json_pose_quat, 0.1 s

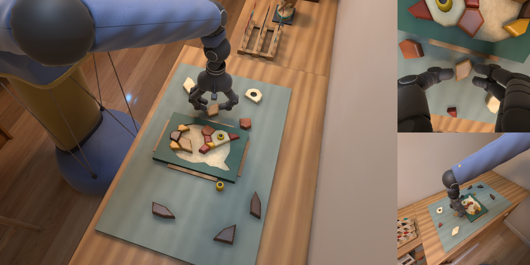R 707 43 48, 0 0 -100, -93 -36 0, 37, tips 0 -31 159, 15 29 160, -15 29 160. Base. Camera 980 -578 893, -26 49 -83, 88 47 0
{"arm": {"position": [0.707, 0.043, 0.048], "rotation": [0.003, 0.825, -0.565, 0.000], "gripper": 0.037, "thumb": [0.000, -0.031, 0.159], "index": [0.015, 0.029, 0.160], "middle": [-0.015, 0.029, 0.160]}, "base": [0.000, 0.000, 0.000]}

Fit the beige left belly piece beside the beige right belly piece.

{"arm": {"position": [0.707, 0.042, 0.047], "rotation": [0.002, 0.825, -0.564, 0.000], "gripper": 0.038, "index": [0.015, 0.030, 0.160], "middle": [-0.015, 0.030, 0.160]}}
